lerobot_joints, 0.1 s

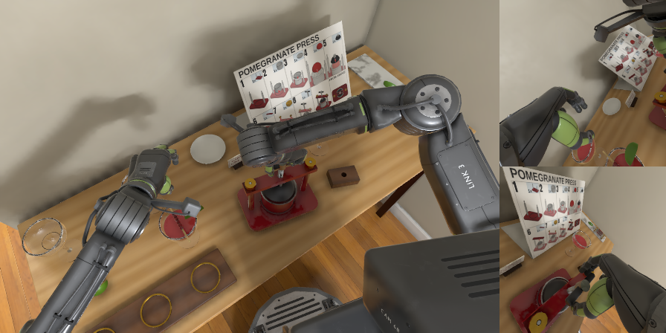R joints 115 0 -107 88 96 -105 145, 454 -1 237, -1 1 -100, 44 -90 -2, 61, tips 12 10 124, 24 84 125, 8 86 125, -10 41 64, -22 40 58. L joints 111 79 -94 126 73 -53 36, 472 262 308, 30 -10 -95, -89 32 -31, 44, tips 15 -18 124, 24 -77 125, 7 -76 125, -10 -40 66, -21 -40 59. Torso joints 458. Base. Camera 96 190 915, 48 -15 -87, -33 -94 -2
{"right_j1.pos": 114.7, "right_j2.pos": -0.3, "right_j3.pos": -107.5, "right_j4.pos": 88.1, "right_j5.pos": 95.8, "right_j6.pos": -104.6, "right_j7.pos": 145.0, "right_grip.pos": 63, "right_thumb_x.pos": 11.6, "right_thumb_y.pos": 9.8, "right_thumb_z.pos": 123.8, "right_index_x.pos": 23.6, "right_index_y.pos": 84.4, "right_index_z.pos": 125.4, "right_middle_x.pos": 7.9, "right_middle_y.pos": 86.3, "right_middle_z.pos": 125.5, "right_ring_x.pos": -9.6, "right_ring_y.pos": 40.8, "right_ring_z.pos": 64.3, "right_little_x.pos": -21.7, "right_little_y.pos": 39.5, "right_little_z.pos": 57.9, "left_j1.pos": 110.7, "left_j2.pos": 79.0, "left_j3.pos": -94.2, "left_j4.pos": 125.9, "left_j5.pos": 73.1, "left_j6.pos": -52.8, "left_j7.pos": 35.9, "left_grip.pos": 46, "left_thumb_x.pos": 15.0, "left_thumb_y.pos": -17.7, "left_thumb_z.pos": 124.2, "left_index_x.pos": 24.1, "left_index_y.pos": -76.5, "left_index_z.pos": 125.1, "left_middle_x.pos": 6.7, "left_middle_y.pos": -76.5, "left_middle_z.pos": 124.9, "left_ring_x.pos": -9.9, "left_ring_y.pos": -40.5, "left_ring_z.pos": 66.1, "left_little_x.pos": -21.1, "left_little_y.pos": -39.5, "left_little_z.pos": 59.5, "t1.pos": 458.3, "forward.pos": 0.0, "left.pos": 0.0, "turn_left.pos": 0.0}

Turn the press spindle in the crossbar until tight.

{"right_j1.pos": 115.2, "right_j2.pos": 1.4, "right_j3.pos": -106.9, "right_j4.pos": 91.6, "right_j5.pos": 93.1, "right_j6.pos": -102.5, "right_j7.pos": 140.8, "right_grip.pos": 69, "right_thumb_x.pos": 15.4, "right_thumb_y.pos": 5.7, "right_thumb_z.pos": 124.4, "right_index_x.pos": 23.6, "right_index_y.pos": 88.5, "right_index_z.pos": 125.4, "right_middle_x.pos": 6.2, "right_middle_y.pos": 88.3, "right_middle_z.pos": 125.5, "right_ring_x.pos": -9.6, "right_ring_y.pos": 39.8, "right_ring_z.pos": 65.3, "right_little_x.pos": -21.1, "right_little_y.pos": 39.5, "right_little_z.pos": 58.4, "left_j1.pos": 110.8, "left_j2.pos": 79.0, "left_j3.pos": -94.2, "left_j4.pos": 125.9, "left_j5.pos": 73.1, "left_j6.pos": -52.8, "left_j7.pos": 35.9, "left_grip.pos": 46, "left_thumb_x.pos": 15.1, "left_thumb_y.pos": -17.7, "left_thumb_z.pos": 124.3, "left_index_x.pos": 24.1, "left_index_y.pos": -76.6, "left_index_z.pos": 125.1, "left_middle_x.pos": 6.7, "left_middle_y.pos": -76.5, "left_middle_z.pos": 124.9, "left_ring_x.pos": -9.9, "left_ring_y.pos": -40.4, "left_ring_z.pos": 65.6, "left_little_x.pos": -20.8, "left_little_y.pos": -39.6, "left_little_z.pos": 59.5, "t1.pos": 458.3, "forward.pos": -0.1, "left.pos": 0.0, "turn_left.pos": 0.0}
